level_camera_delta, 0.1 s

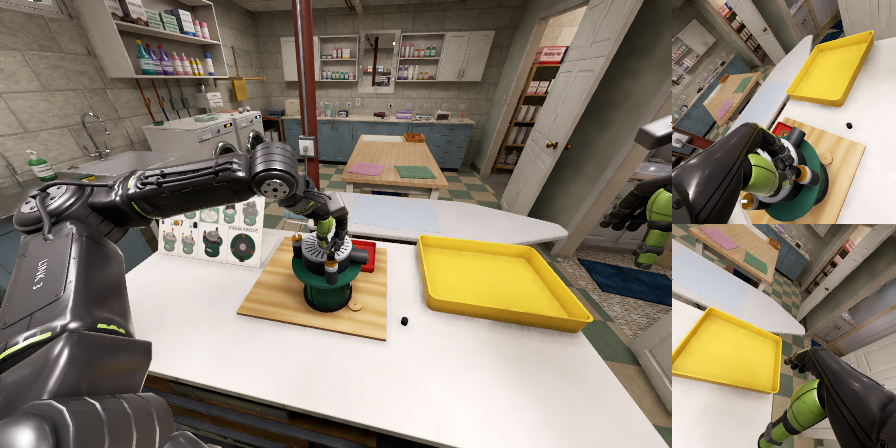R 470 220 290, 0 100 -1, 50 1 87, 96, tips 15 -12 123, 21 106 124, 4 106 125, -13 107 122, -28 104 102. L -10 310 384, -1 100 0, -66 0 -75, 3, tips 15 -37 124, 24 -56 125, 7 -55 125, -10 -40 66, -21 -39 60. Base. Camera 1429, 0 55 84, 100 0 0

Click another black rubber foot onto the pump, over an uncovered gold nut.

R500500500 L500501500500500500497t500496500i500505500m500504500r500500500l500500500 B500500500
